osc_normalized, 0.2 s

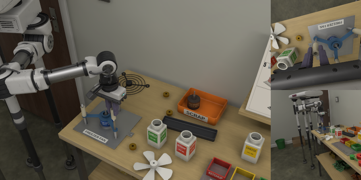R 620 -272 154, 0 -1 -100, -92 39 -1, 17. Base. Camera 883 -1124 998, -15 75 -64, 99 16 -5

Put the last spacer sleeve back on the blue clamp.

[0.000, 0.000, -0.115, 0.000, 0.000, 0.000, 0.79, 0.000, 0.000, 0.000]
